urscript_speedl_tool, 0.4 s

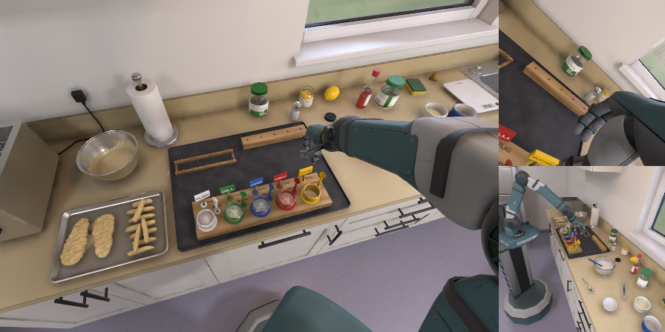R 187 559 443, 6 100 1, -10 -1 99, 32, tips 15 23 125, 24 70 125, 7 70 126. Base. Head 40 55. Camera 738, 0 82 58, 100 0 0

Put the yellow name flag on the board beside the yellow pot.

speedl(in_tool([-0.004, -0.025, -0.061, 0.00, 0.04, 0.07]), a=5)
rq_move(151)
set_thumb([0.000, -0.010, 0.000])
set_index([0.000, 0.011, 0.000])
set_middle([0.000, 0.010, 0.000])
set_base([0.000, 0.000, 0.000])
set_head([0.00, 0.00])
